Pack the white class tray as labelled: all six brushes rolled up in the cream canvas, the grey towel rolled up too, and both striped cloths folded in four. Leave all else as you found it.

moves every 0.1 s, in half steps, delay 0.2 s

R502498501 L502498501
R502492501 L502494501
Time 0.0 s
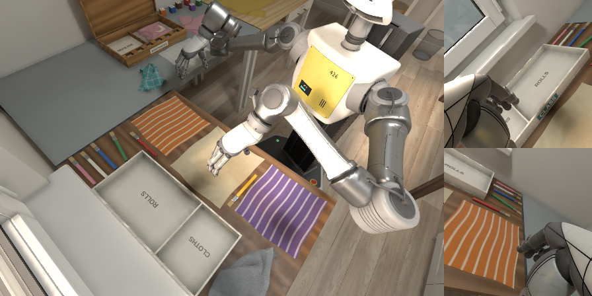C556 R477654449500600500414500449104t509490633i525612635m507613635r489613631e505667523 L512645336500600500586500551104t509510633i525388635m506387635r489387631e597620291

R503480499e499484497 L503482499e500484500
R504466499e501468498 L504464499e500468500
R504452499e499456497 L504450501e497458501
R504444501e495450496 L504444501e497454501
R502446501e495450496 L503448499e497454501
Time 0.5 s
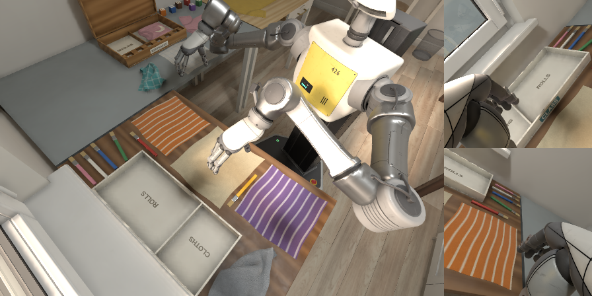C556 R477648449500600500414500449104t509490633i525612635m507613635r489613631e505661523 L512638336500600500586500550104t509510633i525388635m506387635r489387631e597614291

R503454499e499456497 L503456499e498460499
R503458499e501458498 L502460501e498460499
R502456501e500458500 L502458501e498458499
R502460501e502462501 L504462499e500464500
R502474501e506474500 L504474499e500474500
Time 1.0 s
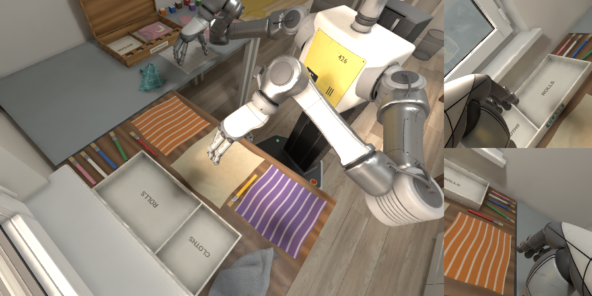C556 R477635449500600500414500449104t509490633i525612635m507613635r489613631e504648522 L511625336500600500586500550104t509510633i525388635m506387635r489387631e597601291

hold
R504498499
hold
hold
hold
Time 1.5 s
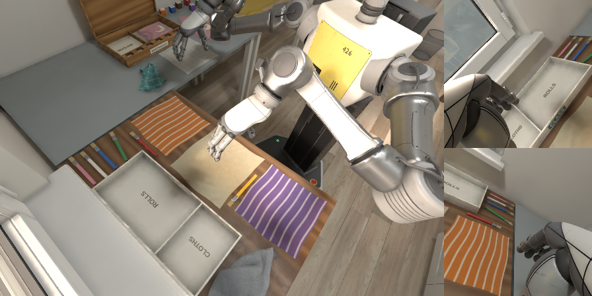C556 R477632449500600500414500449104t509490633i525612635m507613635r489613631e505645523 L512622336500600500586500550104t509510633i525388635m506387635r489387631e598598291

B501498503
B505489513
B511476529
B518464546
B523455557
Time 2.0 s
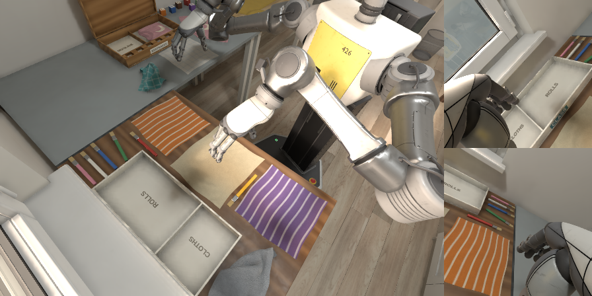C556 R474631445500600500416500446104t509490633i525612635m507613635r489613631e497645520 L513622333500600500584500554104t509510633i525388635m506387635r489387631e599598293

B526450563
B526449565
B525452561
B521460551
B515471537
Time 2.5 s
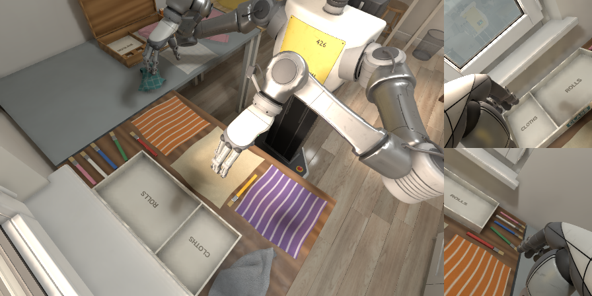C556 R449632424501600500431500428104t509490633i525612635m507613635r489613631e457645502 L513622324500600500569500572104t509510633i525388635m506387635r489387631e608598304

B508484521
hold
hold
hold
hold
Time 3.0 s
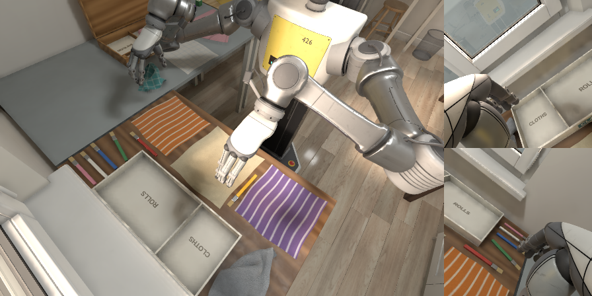C556 R444632415500600500436500423104t509490633i525612635m507613635r489613631e445645494 L515622321500600500564500577104t509510633i525388635m506387635r489387631e611598308

R496502501
hold
hold
hold
hold
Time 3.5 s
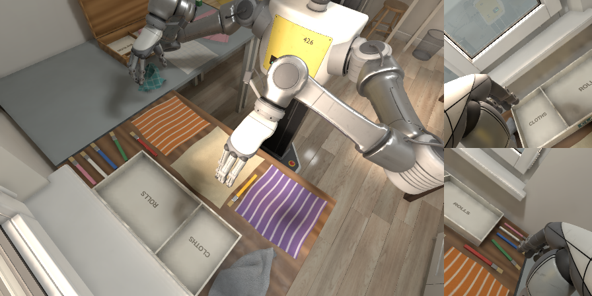C556 R443632415500600500436500423104t509490633i525612635m507613635r489613631e445645494 L514622321500600500564500577104t509510633i525388635m506387635r489387631e610598308

hold
Lm500501500
Li497500500m499516499r500509501
Li494500500m498543486r499540495
Li493500500m500558462r500566467
Li495500500m501544450r500554446
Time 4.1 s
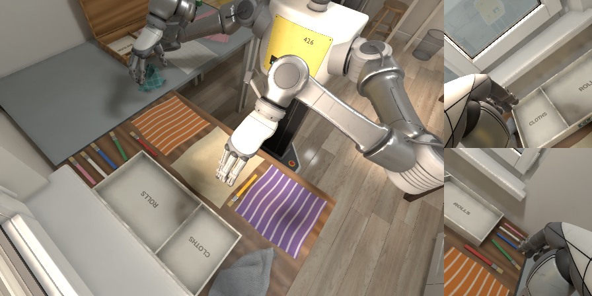C556 R444632415500600500436500423104t509490633i525612635m507613635r489613631e445645494 L514622321500600500564500577095t509510633i522388635m505409632r488403632e610598308

Li497500500m502519463r502525453
Lm501504483r501503474
Lm500501495
Lr500500496
Rm500499500 Lm500500499r500500498
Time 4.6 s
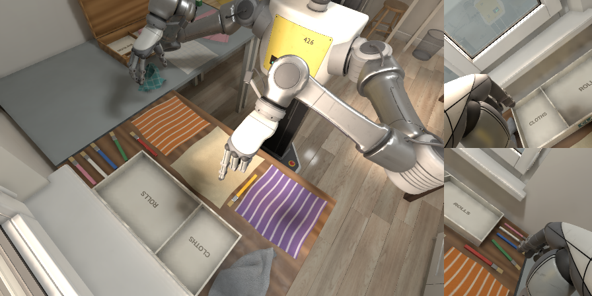C556 R444632415500600500436500423104t509490633i525612635m507613635r489613631e445645494 L514622321500600500564500577073t509510633i516389635m507453581r489457573e610598308

Ri497500500m499484499r500491501
Ri494500500m498457486r499460495
Ri493500499m500442461r500434467
Ri495500499m501456450r500446446
Rm502481463r502475453
Rr501497474
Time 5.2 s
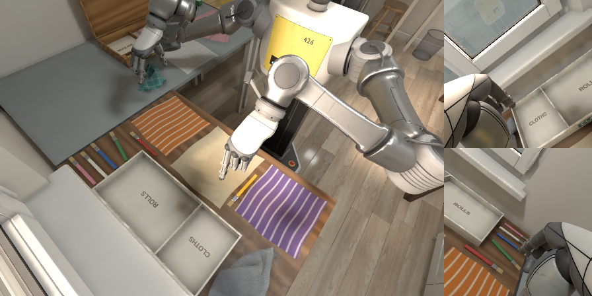C556 R444632415500600500436500423078t509490633i518612634m505557607r488554611e445645494 L514622321500600500564500577073t509510633i516389635m507453580r489457571e610598308

Rm500499495
Rr500501496
Rm500500499r500500498
hold
hold
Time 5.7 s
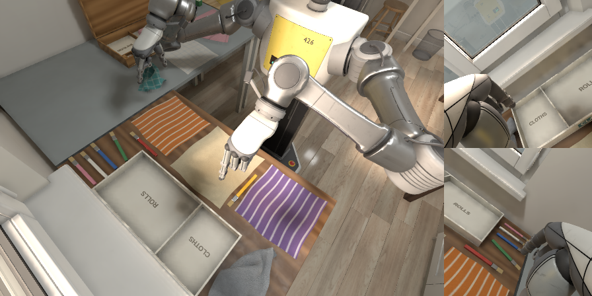C556 R444632415500600500436500423073t509490633i517612634m506547580r489543571e445645494 L514622321500600500564500577073t509510633i516389635m507453580r489457571e610598308

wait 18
R495514484t500503501i499497502e496486513 L510520507500514500500t500496501i500503501
R486530464i499494502e492472525 L518540514500530500500t500490502i500508502m500500498r500500498
R482534458t501504501e492472518 L525548514500534500500t501496500i500503500m500500501r501500500
R484532459t500507502i500491502m500500499r500500499e493476510 L523548514500534500500t500496501i500502501m500500501r500500501
R483534461497502501500t500500499i500499500m501500500r501500500e494480504 L520548515502534501500t500488501i500511502m500500498r500500499
R483534463t500501499i500498499m500500501r500500501e494484498 L520544515501532503500t500499500i500502500m500500499r499500500
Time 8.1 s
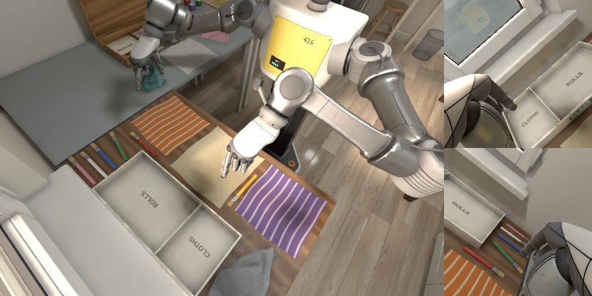C556 R440638408500600501436501423066t509494634i516606636m506547580r489543571e443639498 L518630323501600500578500562063t510503634i516395636m507453580r490457571e619604307

R484532465t500501499i500499499m500500501r500500501e498500487 L521544513501532503500t500501499i500500499m500500501
R486532466t501504500i500497500e501514477 L519544512500532500500t500503498i500496498m500500502r500500501
R486532466t501505500i500495500 L517542512500530500500i500501499
R485530468500502500500t501506500 L517540512502528501500t501497500i500503500
R488530471i500496500 L515538511502530501500t501495500i500504500
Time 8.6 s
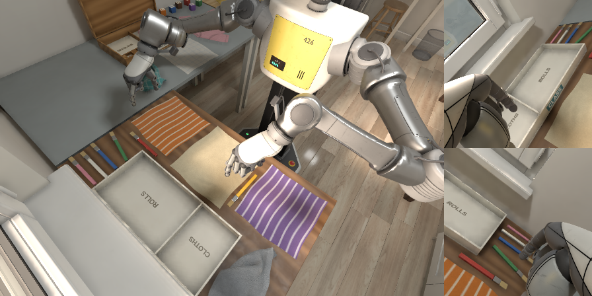C556 R436648398500600500435501424059t510499634i516601636m507547581r489543572e443639495 L522643327500600499594500535058t510500634i516398636m507453580r489457571e630612308

R488530473t501505500i500496499 L515538511500530500500t501495500i500504500
R489530475t501505499i500496498 L515538511500528500500t501496500i500504500
R489528475t501505498i500495496 L513536511500528500500t501495498i500504499
R490528478t501505496i500495495 L512534508502526501500t501495497i500504498
R492526480t501505495i500495495 L510534507502526501500t502495495i500505495
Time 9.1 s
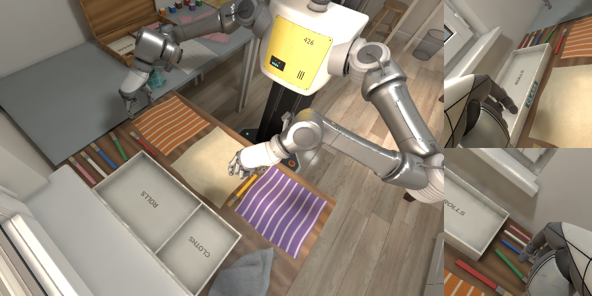C556 R432656390501600501435501424047t512507633i516593634m507547581r489543572e444644489 L526654330500600500600500508049t511494634i516404636m507453580r489457571e637616309

R491526482t501505495i500496496 L509534505500526500500t501496495i500504495
R493526483t500505499i500497500m500500499r500500499 L509530505500526500500t501496495i500504495
R494526487499502502500t500511499i501490498m500500497r500500497 L506530506500526500500t501496495i500504495
R495526490t500501498i500498497m500500499r500500499 L504530506500524500500t501496496i500505495
R495524490t501500495i500499495m500500501r500500501 L505528504500524500500t501497497i500505496
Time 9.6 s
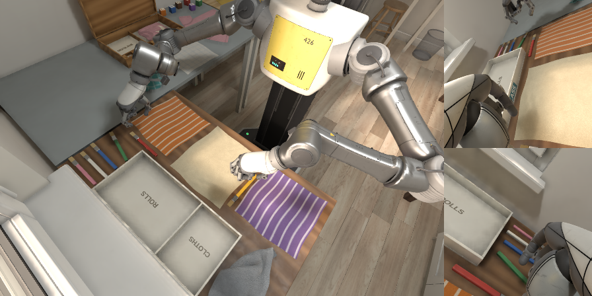C556 R429664385501600501435501424034t513516628i516585629m507547580r489543571e445647486 L528663331500600500599500483036t513485626i517413629m507453580r489457571e639619310

R496524492t500498495i500501497 L503526503500524500500i500505498
R497524497t500501497i500497499 L502526501500522500500t500498499i500504499
R497524497t500502499i500496500 L502526501500522500500i500504500
R497524497t500503500i500495500 L501524503500522500500t500497500i500504500
R497522497t501504500i501495500 L501522503500520500500t501496500i501504500
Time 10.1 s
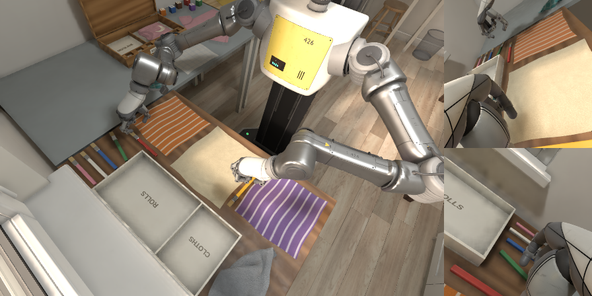C556 R427671382500600501434501425029t514518622i517580624m507547580r489543571e447651485 L529672332500600500592500462028t514481622i517420624m507453580r489457571e638621310

R497520497 L502522501500520500500i501504500
R499520497t501504500i501496500 L502522501500520500500t501496500i501504500
R501520498t501504500i500497500 L502520501500520500500t501496500i500503500
R501520498t501504500i500496500 L501518503500518500500t501495500i500504500
R500520500t501505500 L501518503500518500500t501495500
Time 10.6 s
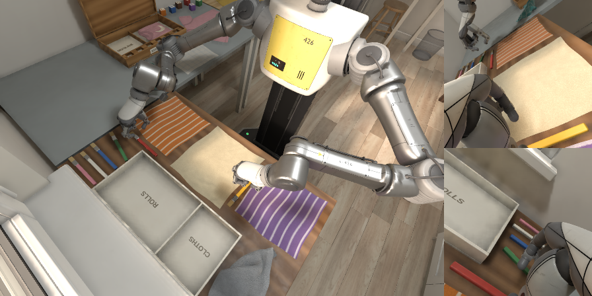C556 R426678381500600501434501425020t515524622i518573624m507547580r489543571e449654485 L529678332500600500583500444020t515476622i518427624m507453580r489457571e635623310

R500518500t501505500 L502516501500516500500t501495500
R500510500t500502499i500497499 L501508503500510500500t500497499i500504498m500500499
Rt500506498i501493497m500500498r500500498 Lt500493498i501509497m500500497r500500497
Rt500501500i500499500m499500500r499500500 Lt500499500i500501500m500500501r500500501
Rt500502500i500499500m500500501r499500500 Li500497501m500500501r500500501
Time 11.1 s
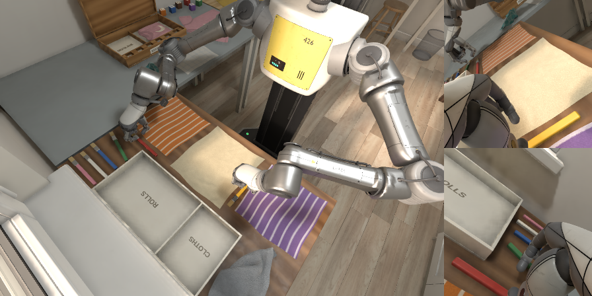C556 R426683381500600501434501425012t516530622i518569623m507547580r489543571e450656485 L529682332500600500575500434011t517469622i518431623m507453580r489457571e633625310

Rt500499501i500503501r500500501
hold
R502496501 L502498501
R503496503i499501500
R503496503
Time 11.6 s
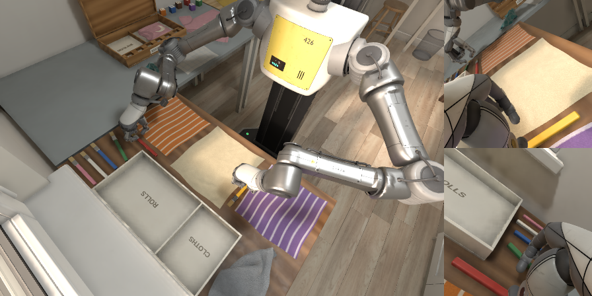C556 R426683381500600501434500425011t517531622i518569623m507547580r489543571e450656485 L529682332500600500575500434010t517468622i518430623m507453580r489457571e633625310

hold
hold
hold
R502514501 L500516500t500499500i500501500e494504500
R500530500 L500532500t500496499i500504499m500500499r500500498
R500536500 L498534499t500499500i499500500m500500501r500500499
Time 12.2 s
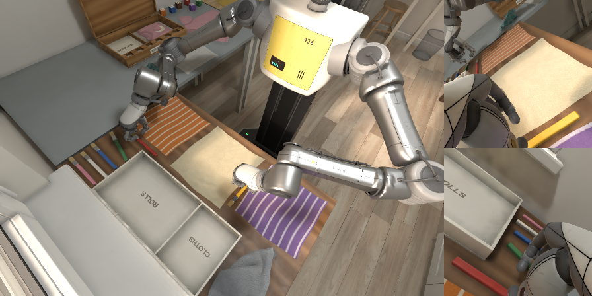C556 R426682381500600500434500425011t517531622i518570623m507547580r489543571e450656486 L529683332500600500575500434010t517468622i518430623m507453580r489457571e633625310

R502532501 L498530499t500496499i500504499m500500499
R501526503 L500526500t500501501i500499501m500500501r500500501
R501520503 L501520503
R502514501 L501514503
R502510501 L502510501
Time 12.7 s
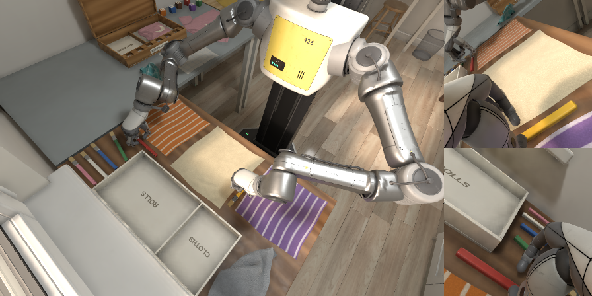C556 R426691381500600501434500425011t517531622i518570623m507547580r489543571e452660486 L528691331500600500575500434007t517466622i518432623m507453580r489457571e632629311

R502508501 L502508501
R501506503 L502506501
R501504503 L502504501
hold
L501500503
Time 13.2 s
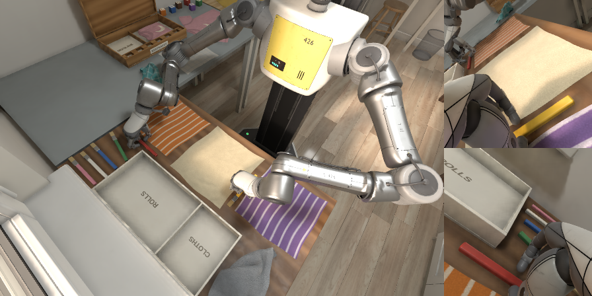C556 R426694381500600501434500425011t517531622i518570623m507547580r489543571e453661487 L528694331500600500575500434008t517467622i518431624m507453580r489457571e631630311

R502498501
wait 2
R500500500 L502500501
L502502501
R502500501
Li499500500
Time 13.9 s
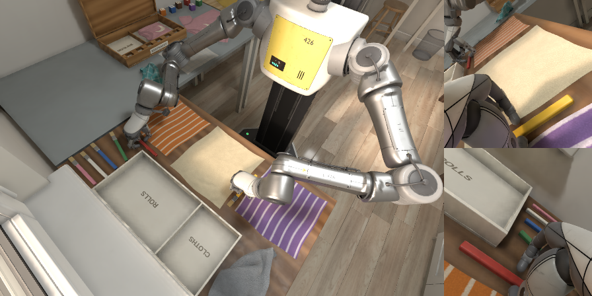C556 R426695381500600500434500425011t517531622i518570623m507547580r489543571e453661486 L528695332500600500575500434008t517467622i518431624m507453580r489457571e631631311

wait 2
Rt500503500i500497500 Lt500496500i500503500
Rt501505500i501496500 Lt501495500i501504500
Rt501505500i501496500 Lt501495500i501504500
Rt501505500i501496500 Lt501495500i501504501
Rt501505500i500496500 Lt501495500i500504500
Rt501505500i500496500 Lt500497499i500502499
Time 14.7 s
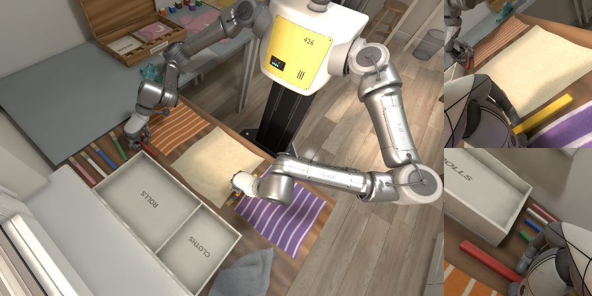C556 R426695381500600500434500425003t517537622i519566623m507547580r489543571e453661486 L528695331500600500575500434002t518462623i519435624m507453580r489457571e631631311

Rt500501500i500499500 L502502501t501494498i501506498m500500497r500500498
Rt500504498i500497498m500500498r500500498 Li501506498r500500497
Rt500504498i500496498m500500496r500500497 Lm500500496r500500497
Rt501505498i501495498r500500497 Lm500500497r500500497
Rt500505499m500500497r500500497 Lm500500497r500500497
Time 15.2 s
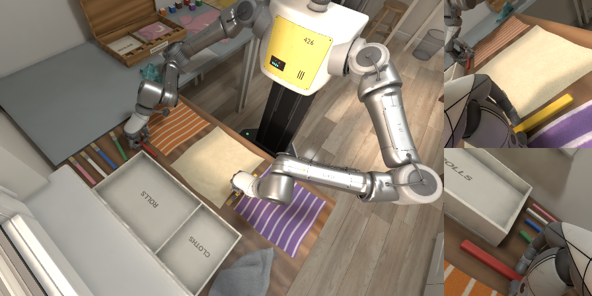C556 R426695381500600500434500425001t518539622i519564623m507547578r489543570e454661486 L528695332500600500575500434000t518461622i519436624m507453577r489456568e631631311

Rt500505499m500500497r500500497 Lm500500497r500500497
Rt500505499m500500497r500500497
R502494501t500505498m500500497r500501497 L502496501m500500497r500499497
R502486501t500505498m500500497r500501497 L502490501
R500480500 L502482501
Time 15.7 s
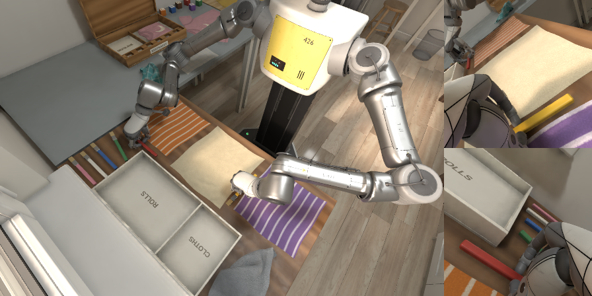C556 R426695381500600501434500425000t518539622i519564623m507547573r489544565e453661486 L528695331500600500575500434000t518461623i519436624m507453573r489456564e631631311

R501478503t500505498m500501497r500501498 L501478503m500499498r500498499
R501478503 L501478503
R501480503 L502480501
R502480501 L502480501
R502480501 L501480503
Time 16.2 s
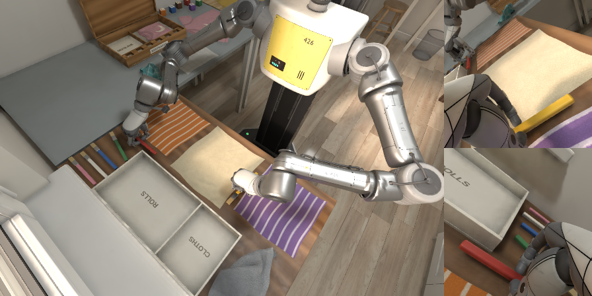C556 R426690381500600500434500425001t518539622i519564623m507548569r489545562e452659486 L528690331500600500575500434001t518461623i519436624m507452570r489454562e632628311

R502484501t500504499 L501486503
hold
hold
L500498500
hold
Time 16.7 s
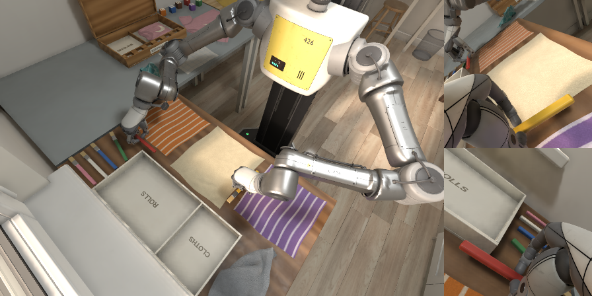C556 R426687381500600500434500425001t518539622i519564623m507548569r489545562e451658486 L528687332500600500575500434001t518461623i519436624m507452570r489454562e632627310

L498496506500492500500
L493494517500480500500
L490492524500470500500
L489492528500468500500
L487494527500468500500
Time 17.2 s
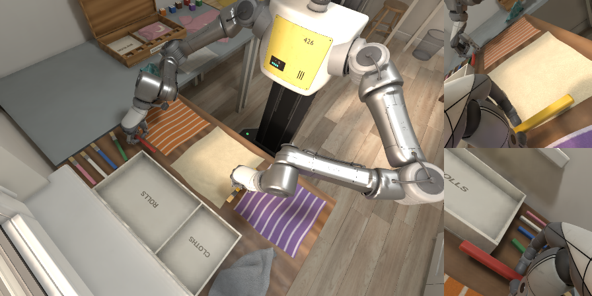C556 R426687381500600501434500425001t518539622i519564623m507548569r489545562e451658486 L526686334500600500583500444001t518461623i519436624m507452570r489454562e633628311

L487494527499466502500
L487494527499466502500
L487496527499466502500
L488498525500466500500
L487498527500466500500
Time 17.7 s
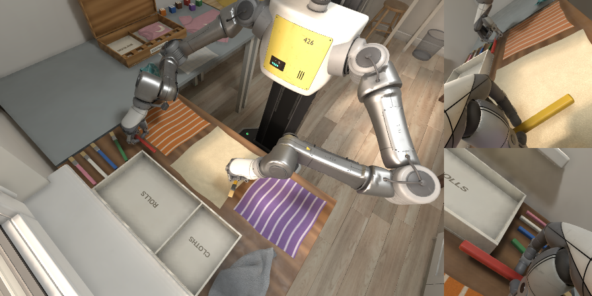C556 R426687381500600501434500425001t518539622i519564623m507548569r489545562e451658486 L522685341500600500596500473001t518461623i519436624m507452570r489454562e632635313

L487498527500466500500
L487498527498466499500
L487498527498466499500
Rt500504498 L487498527499464502500
Rt499504499 L487500527499464502500
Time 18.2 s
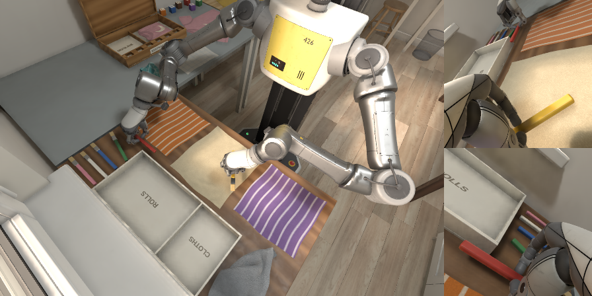C556 R426687381500600501434500425001t518539622i519564623m507548569r489545562e451658486 L518685348501600500600499505001t518461623i519436624m507452570r489454562e625646317

Rt499504499 L488502530500466500500e455534521
Rt499504499 L486502529498466499500
Rt500505498 L486504529498464499500
Rt499505498 L486508529500464500500
R502496501t499505498 L486512529500464500500
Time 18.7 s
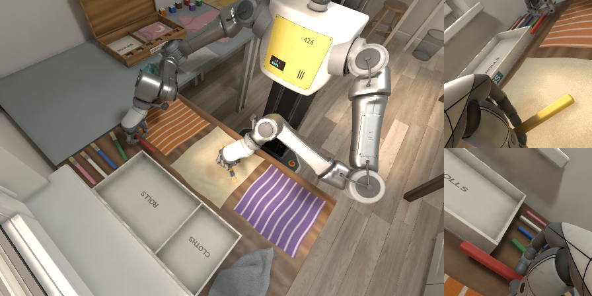C556 R426687381500600501434500425001t518539622i519564623m507548569r489545562e451658486 L514685355500600500592500538001t518461623i519436624m507452570r489454562e614657324

Rt499505499 L488512530498464499500
Rt499504499 L488512530498462499500
Rt499504499 L486516529500462500500
Rt499505498 L486516529500464500500e448528544
Rt499505498 L491512522499472497500e458516533
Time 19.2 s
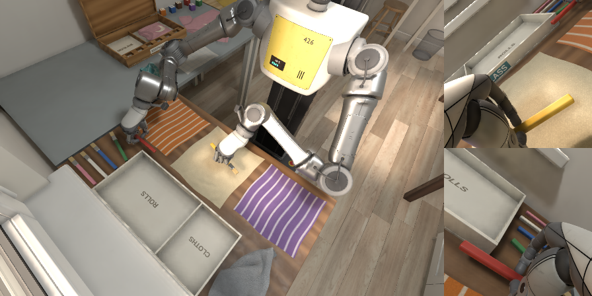C556 R426687381500600500434500425001t518539622i519564623m507548569r489545562e451658486 L510689363499600501573500568001t518461623i519436624m507452570r489454562e600668335

Rt499505498
Rt499504499 L501500503
Rt499504499 L504498501500500500500
Rt499504499
Rt499505498 L502498501
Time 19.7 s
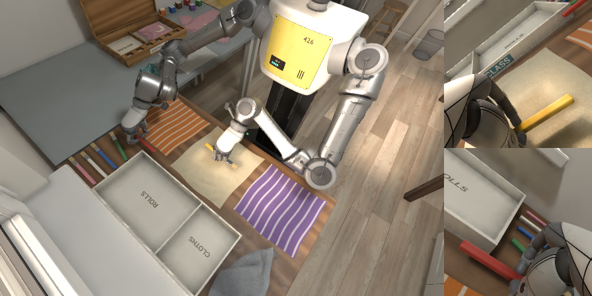C556 R426687381500600501434500425001t518539622i519564623m507548569r489545562e451658486 L509691366500600500564500577001t518461623i519436624m507452570r489454562e594670339

Rt499505498 L503502499
Rt499505498 L505504497499498502500
Rt499504499 L505506497
Rt499504499 L505508497500498500500
Rt499504499 L505508497
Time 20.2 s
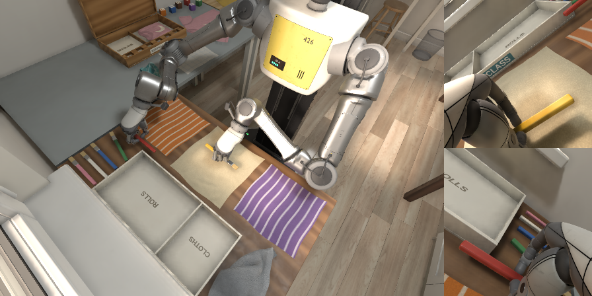C556 R426687381500600500434500425001t518539622i519564623m507548569r489545562e451658486 L509692366500600500563500578001t518461623i519436624m507452570r489454562e595671340

Rt499505498 L504508499500498500500
Rt499505498 L504506499
Rt499505498
Rt499504499
Rt499504499
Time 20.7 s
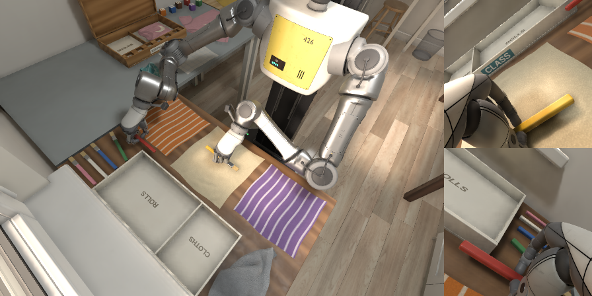C556 R426687381500600500434500425001t518539622i519564623m507548569r489545562e451658486 L510694365500600500562500578001t518461623i519436624m507452570r489454562e596672340

Rt499504499
Rt499505498 Lt500497499i500503499
Rt499505498 Lt500499500i500501500
Rt499505498 Lt500501500i500499500
Rt499504499i501495498
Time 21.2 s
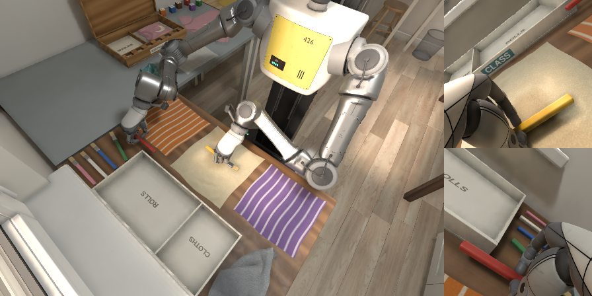C556 R426687381500600500434500425001t518539622i519564623m507548569r489545562e451658486 L510694365500600500562500578001t518461623i519435624m507452570r489454562e596672340

Rt499504499 Lt500501500i500499500
Rt499504499 Lt500501500i500499500
Rt499505498 Lt500503499i500497499
Rt499505498i500495498 Lt500503500
Rt499505498 Lt500503500i500499500m500501504r500502504
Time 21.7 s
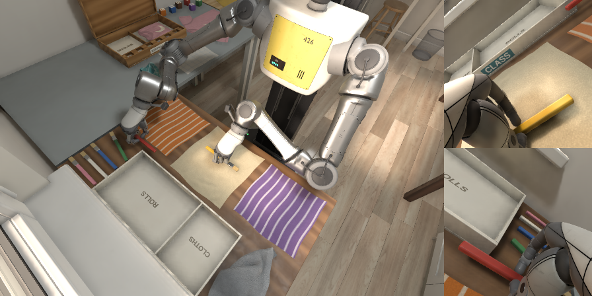C556 R426687381500600500434500425001t518539622i519564623m507548569r489545562e451658486 L510694365500600500562500578005t517463623i519433624m507452570r489454562e596672340

Rt499504499 Lm500500506r500501505
Rt499504499 Lm500501508r500501506
Rt499504499 Lm500500506r500501505
Rt499505498 Lr500501504
Rt499505498 Lm500500502
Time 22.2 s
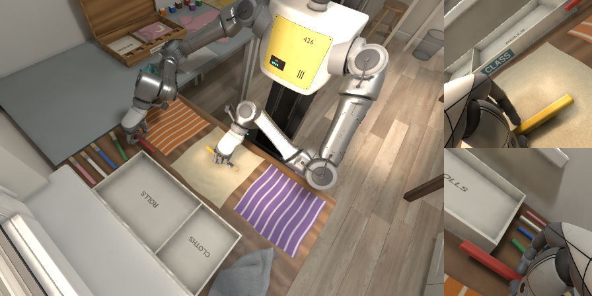C556 R426687381500600500434500425001t518539622i519564623m507548569r489545562e451658486 L510694365500600500562500578007t517466623i519432624m507453578r489456569e596672340

Rt499505498
Rt499505499 L504494501i499500500
Rt499504499 L504484501
Rt499504499 L502476501
Rt499505498 L502472501
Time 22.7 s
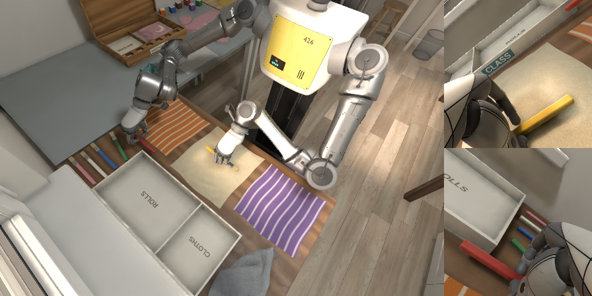C556 R426687381500600500434500425001t518539622i519564623m507548569r489545562e451658486 L510693365500600500562500578007t517466623i518432624m507453580r489456571e596671340

Rt499505498 L503472499t500501500
Rt499505498 L503474499
Rt499505499 L502480501
Rt498505499
Rt498505499
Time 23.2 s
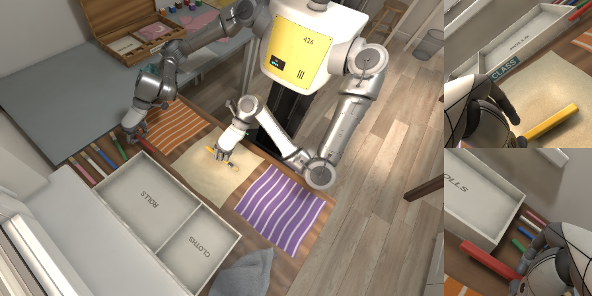C556 R426687381500600500434500425001t518539622i519564623m507548569r489545562e451658486 L510686365500600500562500578008t517467623i518432624m507453580r489456571e593670339

Rt498505498
Rt498505498
R506496502t498505498 L514492488500506500500i500499500e517490480
R510492503t498505498 L538480468500516500500e549478459
R516490503t498505498 L553474454500524500500e575472449
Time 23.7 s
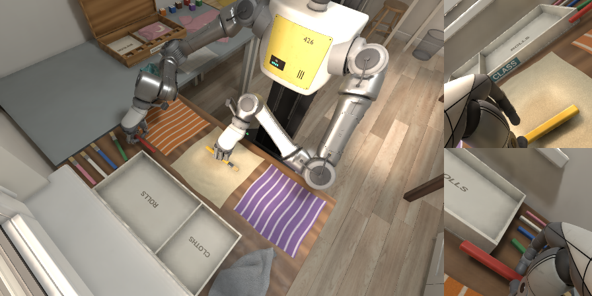C556 R426687381500600500434500425001t518539622i519564623m507548569r489545562e451658486 L511686364500600500563500577008t517467623i518432624m507453580r489456571e594669338

R522488503t498505498 L555472453502526501500e586468450
R524490504t498505498 L555472455502526501500t500501500
R527492502t498505499 L552474456500526500500
R531492502t498505499 L550476457500524500500
R535492501500498500500t498505498 L547478458500524500500
